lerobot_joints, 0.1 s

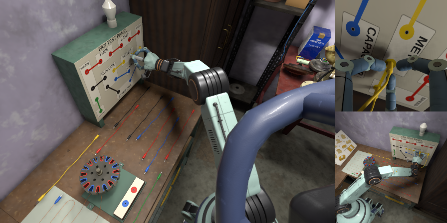R joints 45 45 75 -58 -54 54, 663 -438 277, 100 -2 -6, 6 -12 99, 22, tips 0 -19 132, 16 9 132, -17 9 132. Torso joints 265. Base. Camera 140 236 852, 26 -58 -77, -88 -46 5
{"j1.pos": 45.0, "j2.pos": 45.1, "j3.pos": 75.0, "j4.pos": -57.8, "j5.pos": -54.5, "j6.pos": 54.1, "grip.pos": 15, "thumb_x.pos": 0.0, "thumb_y.pos": -19.1, "thumb_z.pos": 132.0, "index_x.pos": 16.4, "index_y.pos": 9.1, "index_z.pos": 132.2, "middle_x.pos": -16.6, "middle_y.pos": 8.8, "middle_z.pos": 132.2, "t1.pos": 265.3, "forward.pos": 0.0, "left.pos": 0.0, "turn_left.pos": 0.0}

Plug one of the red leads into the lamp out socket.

{"j1.pos": 46.3, "j2.pos": 39.2, "j3.pos": 83.8, "j4.pos": -57.9, "j5.pos": -54.4, "j6.pos": 54.2, "grip.pos": 18, "thumb_x.pos": 0.0, "thumb_y.pos": -20.4, "thumb_z.pos": 132.3, "index_x.pos": 18.1, "index_y.pos": 10.3, "index_z.pos": 132.5, "middle_x.pos": -18.2, "middle_y.pos": 9.8, "middle_z.pos": 132.5, "t1.pos": 265.4, "forward.pos": 0.2, "left.pos": -0.1, "turn_left.pos": 0.0}
